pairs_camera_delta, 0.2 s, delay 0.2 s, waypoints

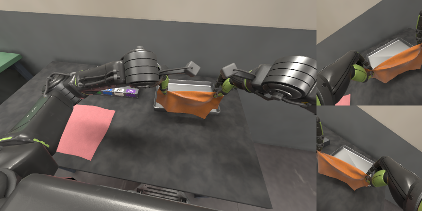R 210 -46 457, -16 50 85, 9 -85 52, 0, tips 16 39 124, 17 54 125, 6 45 64, -10 42 57, -22 42 52. L 26 -58 469, 18 53 83, -8 85 -52, 0, tips 15 -38 124, 17 -53 125, 6 -45 64, -10 -43 57, -22 -41 52. Base. Head 10 52. Camera 540, 0 -61 -79

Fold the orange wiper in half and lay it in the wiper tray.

R: position x=+0 y=+4 z=-5 rotation rx=+0.1 ry=+0.0 rz=+0.0 thumb thumb_x=+0 thumb_y=+6 thumb_z=-2 index index_x=+0 index_y=-5 index_z=-1 middle middle_x=+0 middle_y=+0 middle_z=+0 ring ring_x=+0 ring_y=+0 ring_z=+0 little little_x=+1 little_y=-1 little_z=+0 | L: position x=-2 y=+4 z=-5 rotation rx=+0.1 ry=+0.1 rz=+0.1 thumb thumb_x=+1 thumb_y=-6 thumb_z=-2 index index_x=+1 index_y=+5 index_z=-2 middle middle_x=+0 middle_y=+0 middle_z=+0 ring ring_x=+0 ring_y=+0 ring_z=+0 little little_x=+0 little_y=+0 little_z=+0 | base forward=-79 left=+0 turn_left=+0.0 | head pan=-0.2 tilt=+0.0
